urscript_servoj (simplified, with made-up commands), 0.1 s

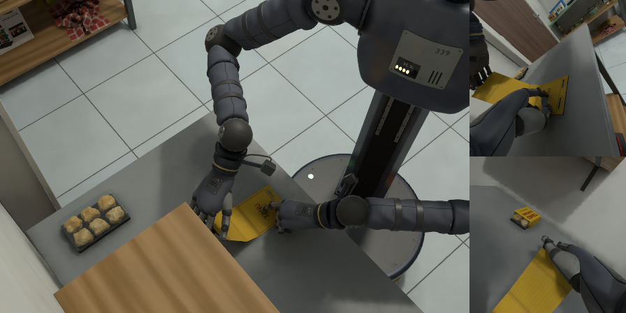R joints 6 47 -19 118 25 -66 53, 502 -278 104, 11 19 -98, 97 -23 6, 0, tips 64 96 80, 23 81 105, 5 84 111, -14 78 106, -32 68 91. L joints 33 11 -72 88 47 -42 -24, 396 -154 -1, 12 -19 -98, -8 98 -20, 0, tips 32 -78 94, 29 -109 121, 5 -40 64, -10 -38 59, -22 -38 55. Torso joints 779. Base. Camera 988 -32 1309, -47 -21 -86, -43 90 1
right: servoj([0.1128, 0.8262, -0.3341, 2.0613, 0.4308, -1.1533, 0.9295])
right: rq_move(255)
right: set_thumb([0.064, 0.096, 0.080])
right: set_index([0.023, 0.081, 0.105])
right: set_middle([0.005, 0.084, 0.111])
right: set_ring([-0.014, 0.078, 0.106])
right: set_little([-0.032, 0.068, 0.091])
left: servoj([0.5754, 0.1901, -1.2544, 1.5393, 0.8176, -0.7347, -0.4198])
left: rq_move(255)
left: set_thumb([0.032, -0.078, 0.094])
left: set_index([0.029, -0.109, 0.121])
left: set_middle([0.005, -0.040, 0.064])
left: set_ring([-0.010, -0.038, 0.059])
left: set_little([-0.022, -0.038, 0.055])
set_torso([0.779])
set_base([0.000, 0.000, 0.0000])

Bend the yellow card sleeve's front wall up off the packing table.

right: servoj([0.0712, 0.8493, -0.3088, 2.1987, 0.4206, -1.2437, 0.9850])
right: set_index([0.023, 0.080, 0.105])
left: servoj([0.5796, 0.1710, -1.2682, 1.5101, 0.7834, -0.7724, -0.4030])
left: rq_move(254)
left: set_thumb([0.033, -0.078, 0.095])
left: set_index([0.028, -0.094, 0.126])
left: set_middle([0.005, -0.040, 0.063])
left: set_ring([-0.010, -0.037, 0.059])
left: set_little([-0.022, -0.037, 0.055])
set_base([0.000, 0.000, 0.0003])
